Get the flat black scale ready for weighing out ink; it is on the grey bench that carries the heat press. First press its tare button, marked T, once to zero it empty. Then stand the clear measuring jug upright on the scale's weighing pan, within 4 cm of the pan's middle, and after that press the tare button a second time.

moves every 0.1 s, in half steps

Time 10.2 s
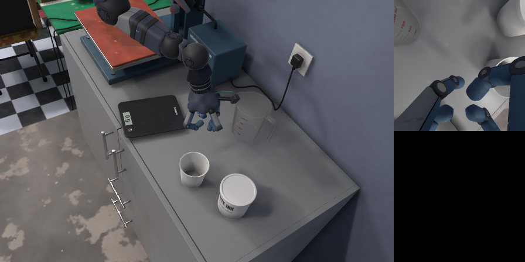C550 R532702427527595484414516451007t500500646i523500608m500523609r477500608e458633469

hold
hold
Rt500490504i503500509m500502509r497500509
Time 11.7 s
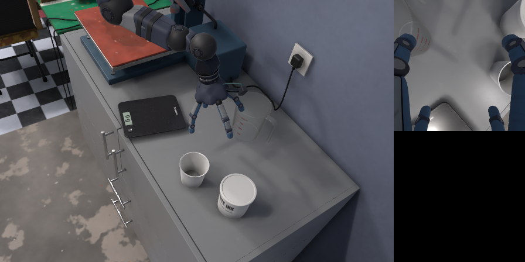C550 R538696431528595486412519457150t500414647i585500647m500586646r415500646e461632470

R568458558516532491500
R566466556516532493500
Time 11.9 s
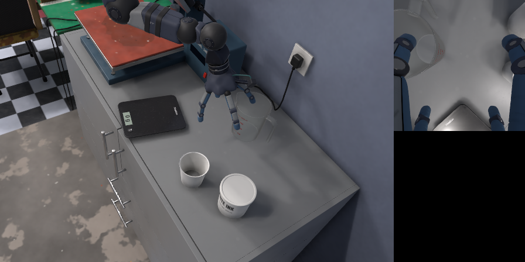C550 R547690439530595488407526472150t500414647i585500646m500586646r415500646e465631470

R570470557516530493500
R573470560516526493500
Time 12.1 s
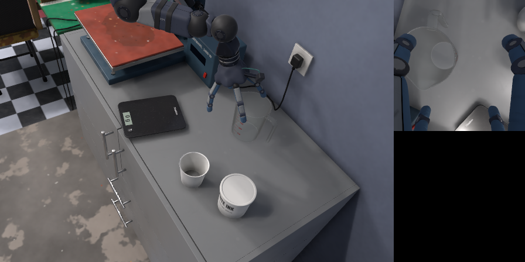C550 R554687445531595490406529484150t500414647i585500646m500586646r415500646e471630471

R563476552512518496500
R552482544507508498500
